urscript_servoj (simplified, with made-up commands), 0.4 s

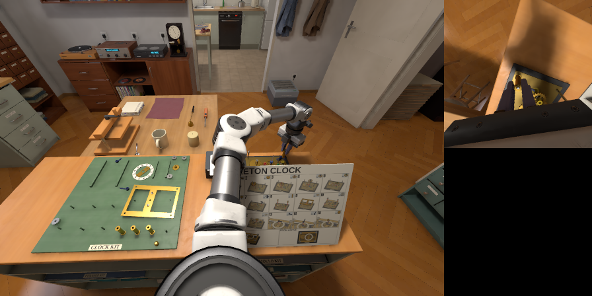R joints 1 93 105 61 80 78 -4, 813 -326 70, 2 0 -100, -83 -56 -1, 15. Torso joints 669. Base. Camera 251 -2 663, 70 -2 -71, -3 -100 0
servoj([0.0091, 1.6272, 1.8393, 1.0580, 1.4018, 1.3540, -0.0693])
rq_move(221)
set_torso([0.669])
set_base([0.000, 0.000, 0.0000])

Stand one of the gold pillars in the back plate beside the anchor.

servoj([0.0142, 1.6074, 1.8496, 1.0475, 1.4122, 1.3352, -0.0671])
rq_move(255)
set_base([0.000, 0.000, 0.0001])
